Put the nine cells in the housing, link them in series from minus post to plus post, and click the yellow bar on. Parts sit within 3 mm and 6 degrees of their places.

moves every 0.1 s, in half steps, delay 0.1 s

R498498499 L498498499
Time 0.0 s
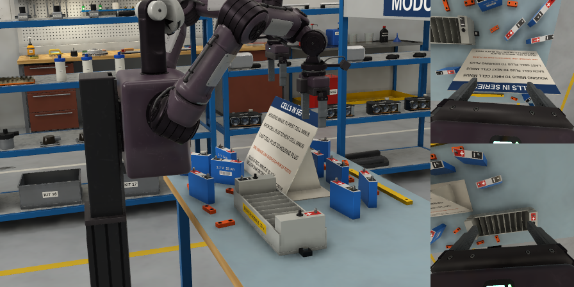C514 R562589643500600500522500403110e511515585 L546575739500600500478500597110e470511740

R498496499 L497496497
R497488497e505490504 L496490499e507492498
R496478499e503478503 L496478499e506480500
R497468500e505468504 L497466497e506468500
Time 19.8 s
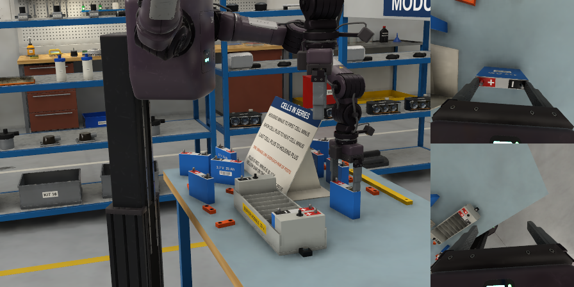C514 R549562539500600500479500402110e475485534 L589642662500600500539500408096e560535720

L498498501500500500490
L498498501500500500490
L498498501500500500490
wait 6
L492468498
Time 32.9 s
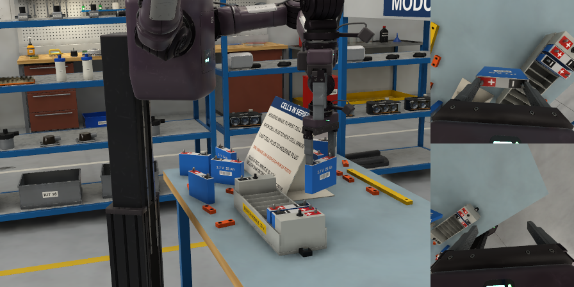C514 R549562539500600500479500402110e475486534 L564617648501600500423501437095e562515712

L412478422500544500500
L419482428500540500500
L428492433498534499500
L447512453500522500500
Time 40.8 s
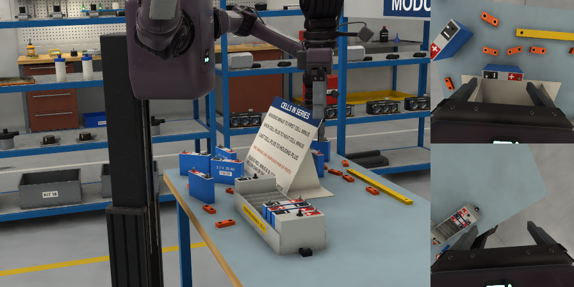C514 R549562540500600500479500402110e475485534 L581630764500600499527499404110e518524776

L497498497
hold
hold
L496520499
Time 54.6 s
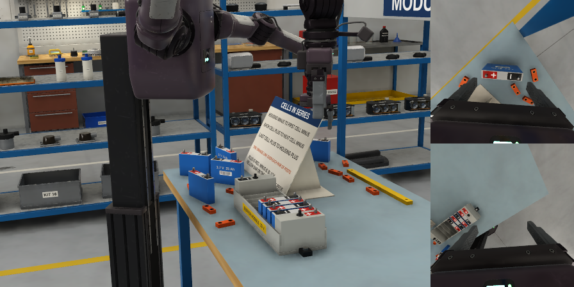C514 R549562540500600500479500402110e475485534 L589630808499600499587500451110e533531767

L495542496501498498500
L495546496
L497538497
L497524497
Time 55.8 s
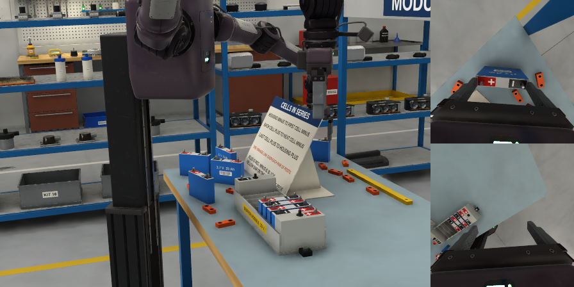C514 R549562540500600500479500402110e475485534 L589642807500600500588500452101e535538763

L496496499501500498460
L496496499501500498490
L496496499500500500490
L497496497500500500490
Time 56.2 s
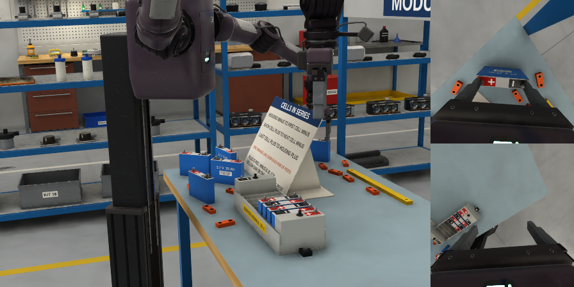C514 R549562540500600500479500402110e475485534 L589642807500600500588500452095e535538763

hold
hold
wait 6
L496494499
hold
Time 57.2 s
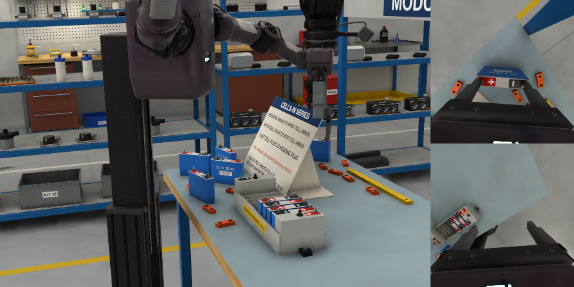C514 R549562540500600500479500402110e475485534 L589642807500600500588500452095e535538763

hold
hold
L496462486501502498500
L498434470501508498500
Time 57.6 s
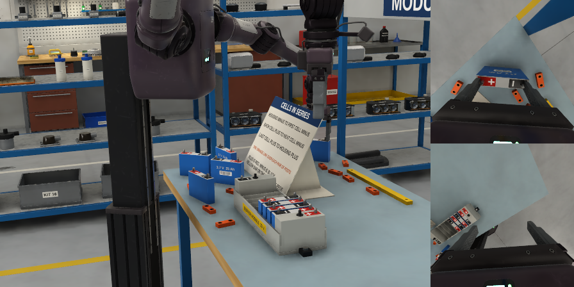C514 R549562540500600500479500402110e475485534 L589639806500600500587500451095e533535766

L502434430500522500500
Re507498504 L503450388498536499500e467458526
Re507496504 L509462369498544499500e478470517
L507470369498546499500e492482506
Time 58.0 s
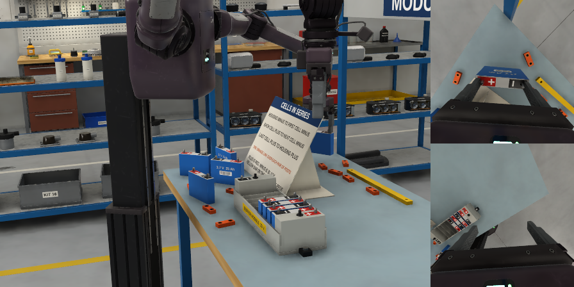C514 R549562540500600500479500402110e475485534 L591629786500600501573500432095e525525773

L508474371498546499500
L508474373498546499500
L508472373500546500500
L507472375500544500500
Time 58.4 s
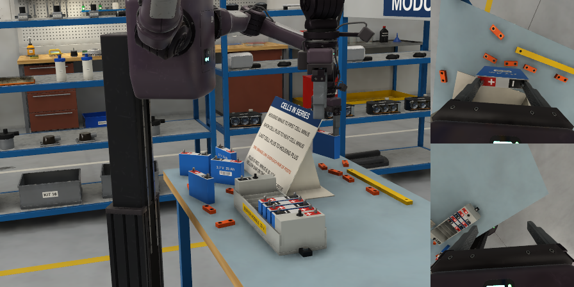C514 R549562540500600500479500402110e475485534 L593623755500600501540501409095e526523772

L508472373498544499500
Re507498504 L506472373498544499500e550486465
L506472373500544500500e554484457
L505472374500546500500e556486450
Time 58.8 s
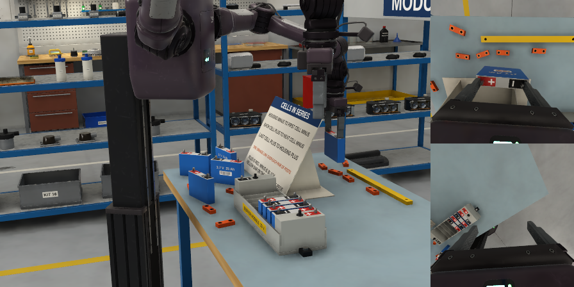C514 R549562540500600500479500402110e475485534 L595619730500600500511500401095e536521765

L501472375500546500500e555486445
L493472375500544500500e552484444
L475470378498544499500
L459470384498544499500
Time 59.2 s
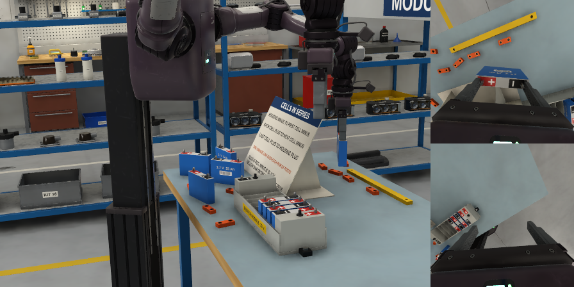C514 R549562540500600500479500402110e475485534 L594614703500600500477500403095e546518754

L440472391500546500500
L425472399500546500500e527480456
L414474410498544499500e522464452
L408474415498544499500e523470450
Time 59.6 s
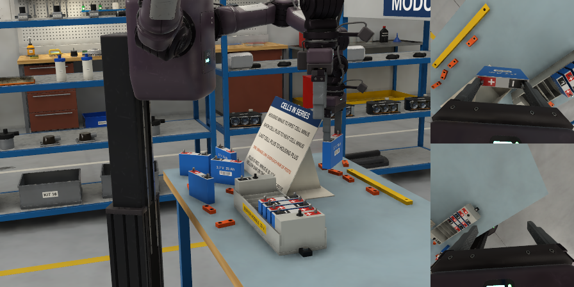C514 R549562540500600500479500402110e475485534 L576608678501600500441500419095e552513744

L405478418500544500500e526484441
L405482418500546500500e527490435
L403488418499546502500e525482420
L404490416499544502500e521468400
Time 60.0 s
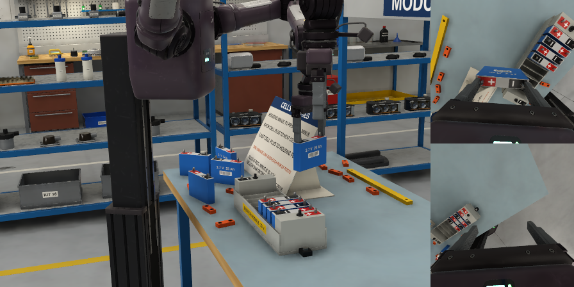C514 R549562540500600500479500402110e475485534 L558605661500600500419500441095e558509729

L405500418500544500500e518480395
L408512421498542499500e512502393
L423542436498532501500
L444566455499520502500
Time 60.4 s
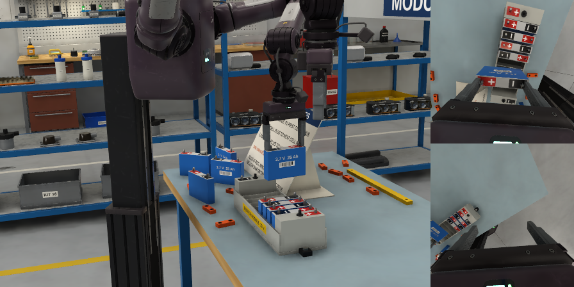C514 R549562539500600500479500402110e475485534 L539610643500600500405500468095e561509706

L469570478500508500500e504562449
L489556495
L497530503
L498508506
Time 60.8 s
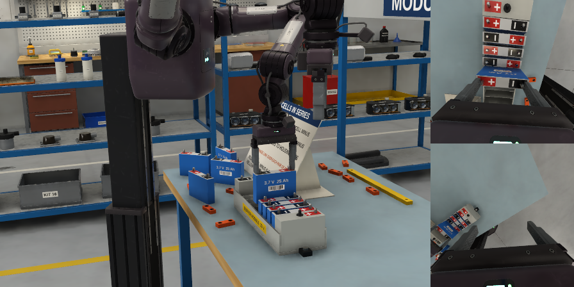C514 R549562540500600500479500402110e475484534 L535623640500600500404500472095e562519699

hold
hold
hold
hold
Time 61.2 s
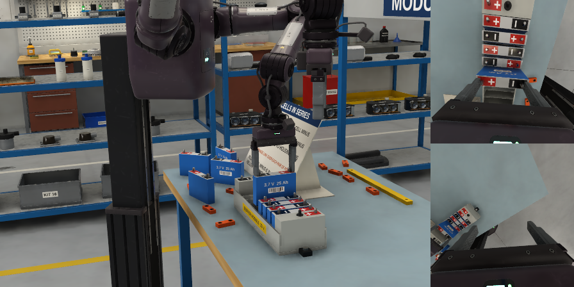C514 R549562539500600500479500402110e475485534 L535623640500600500404500472095e562519699

hold
hold
L499496504
L500498506
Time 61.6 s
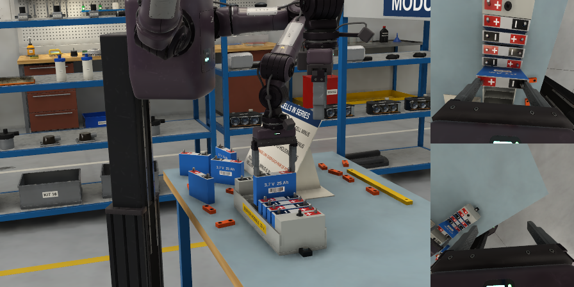C514 R549562540500600500479500402110e475485534 L535624640500600500404500472095e562519699

L500498508
hold
hold
hold
L499500504
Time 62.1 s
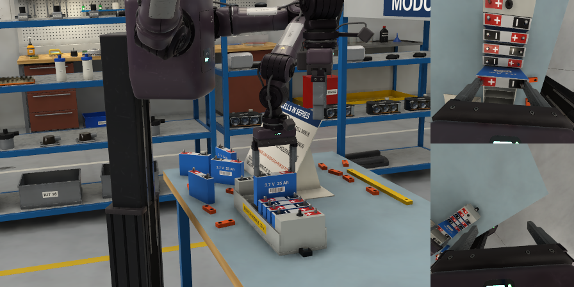C514 R549562540500600500479500402110e475485534 L535624641500600500404500472095e562519700

L499504504500502500500
L499510504
L499512504
L499520504
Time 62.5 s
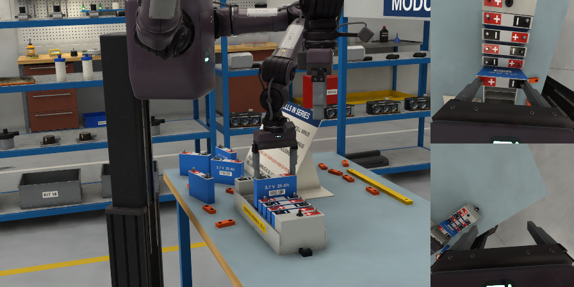C514 R549562539500600500479500402110e475485534 L535627641500600500404500472095e562521700

L499528504
L497538503
L497544503
L497538503
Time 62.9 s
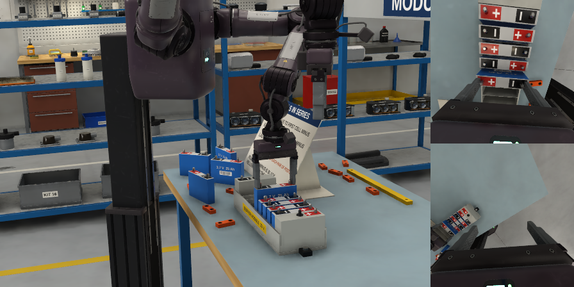C514 R549562539500600500479500402110e475485534 L535637641500600500404500472095e561527698

L497524503
L499508504
hold
L499498504
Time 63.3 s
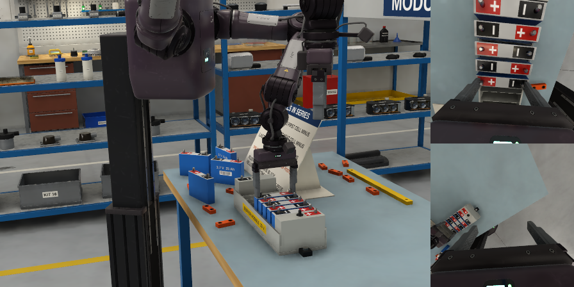C514 R549562539500600500479500402110e475485534 L535640641500600500404500472095e561529698

hold
L497502503500500500515
hold
hold
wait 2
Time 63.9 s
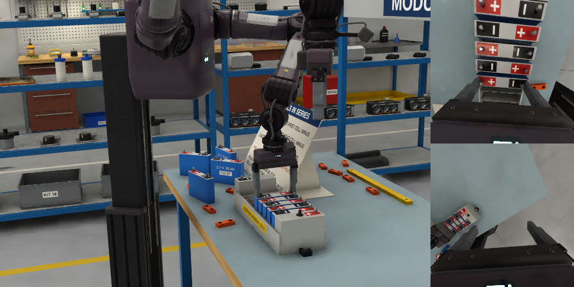C514 R549562540500600500479500402110e475485534 L535640641500600500404500472110e561529698

L499500502
L499496502
L499474502
L497450503
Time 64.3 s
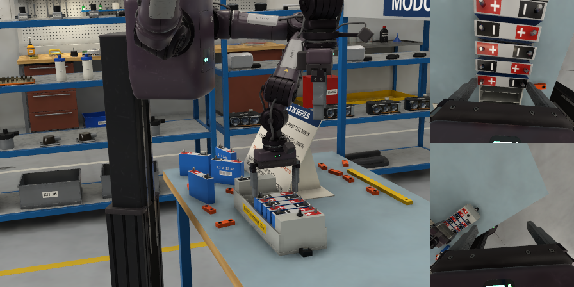C514 R549562539500600500479500402110e475485534 L535636641500600500404500472110e561528698

L497448503
L497460503
L499478502
hold
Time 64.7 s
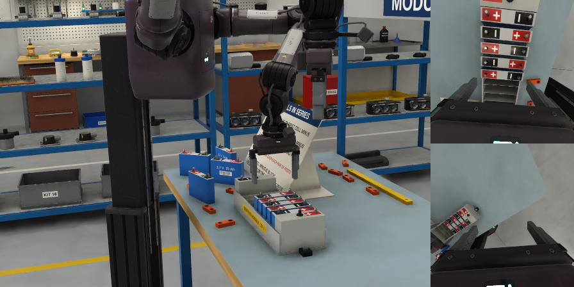C514 R549562540500600500479500402110e475485534 L535629642500600500404500472110e562523700

hold
hold
hold
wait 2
L496498501
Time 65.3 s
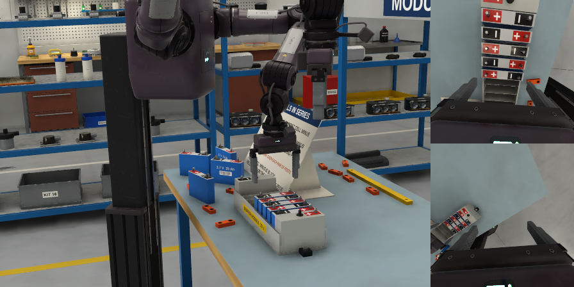C514 R549562540500600500479500402110e475485534 L535629641500600500404500472110e562523700

hold
hold
hold
B497499500
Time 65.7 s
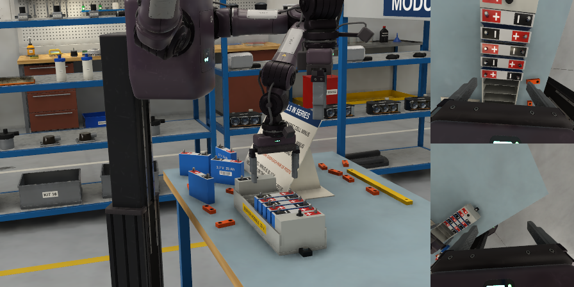C514 R549562539500600500479500402110e475485534 L535629641500600500404500472110e562523700

B490496500
B479492500
B468488499
B459484498
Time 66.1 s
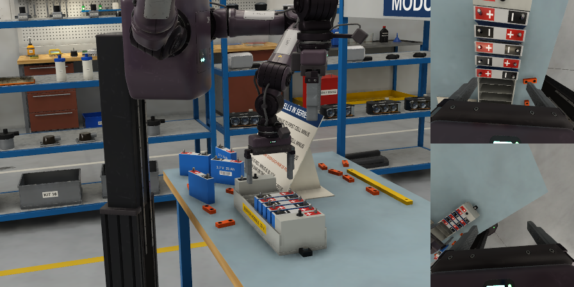C514 R541562538499600500479500402110e465485532 L527629640499600500404499472110e553523698

B451481498
B445478498
B442477498
B441477499
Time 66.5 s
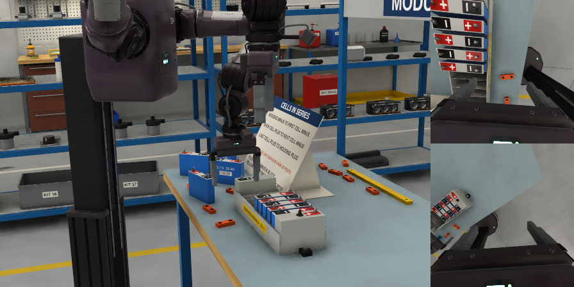C514 R510562533500600500478500402110e440485528 L497629634500600500404500473110e528523693

B442477499
B444478498
B449480498
B455483499
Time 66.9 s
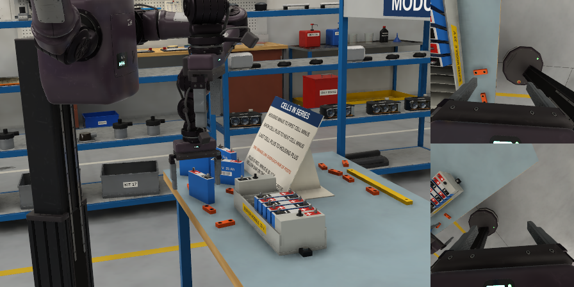C514 R487562529500600500478500403110e413484524 L474629631500600500404500473110e502523689

B463486499
B473489499
B484493499
hold
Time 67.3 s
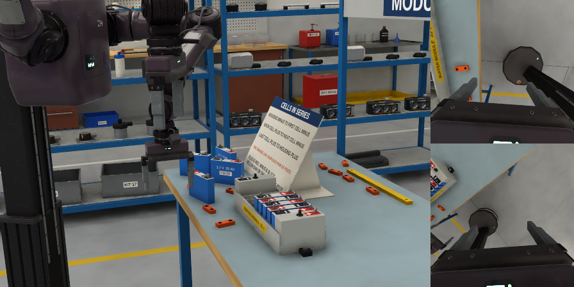C514 R472562527500600500477500403110e400484523 L460629629500600500404500474110e489523687

hold
hold
hold
hold
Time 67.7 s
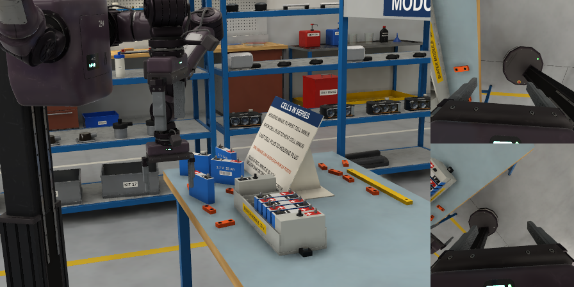C514 R474562527499600500477500403110e400484522 L462629629500600500404500474110e489523687

hold
hold
hold
hold
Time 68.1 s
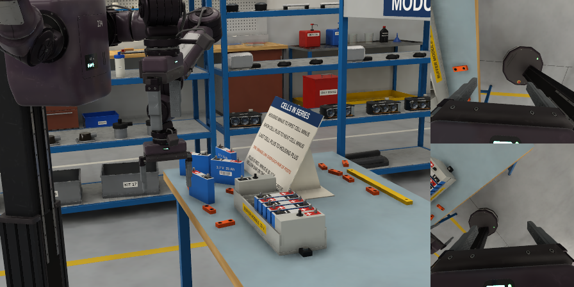C514 R473562526500600500477500403110e399485522 L461629628500600500403500474110e489523686

hold
L505498528500482500500
L510498555500462500500
L516498577500444500500
